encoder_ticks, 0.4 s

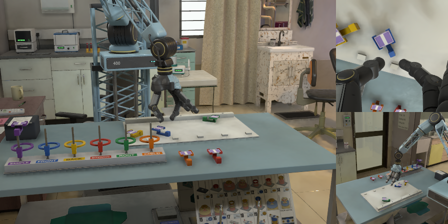R joints 26 47 42 113 -48 38 -55, 657 69 91, 0 3 -100, -19 98 3, 28, tips 0 -27 176, 30 117 163, 0 24 178, -30 123 159. Torso joints 603. Base. Camera 2092 -330 524, -93 26 -27, 27 96 -1
2349,2588,2520,3336,1500,2483,1419,28,0,-27,176,30,117,163,0,24,178,-30,123,159,603,0,0,2048

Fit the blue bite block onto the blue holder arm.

2383,2641,2576,3321,1430,2527,1175,28,0,-28,176,30,125,157,0,25,178,-30,125,157,603,0,0,2048
